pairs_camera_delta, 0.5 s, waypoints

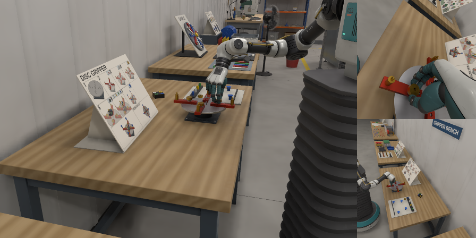R 175 -86 1376, 0 93 37, -49 33 -81, 18, tips 14 30 124, 23 64 125, 6 62 125, -10 40 61, -21 40 56. Base. Camera 1327, 1 -93 -36

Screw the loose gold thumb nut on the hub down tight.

position x=+1 y=+0 z=-1 rotation rx=-0.9 ry=+40.4 rz=+16.2 grip=-15 thumb thumb_x=+2 thumb_y=+11 thumb_z=-3 index index_x=-1 index_y=-6 index_z=-1 middle middle_x=+0 middle_y=-8 middle_z=-3 ring ring_x=+0 ring_y=+1 ring_z=-4 little little_x=+0 little_y=+1 little_z=-3 | base forward=+0 left=+0 turn_left=+0.0
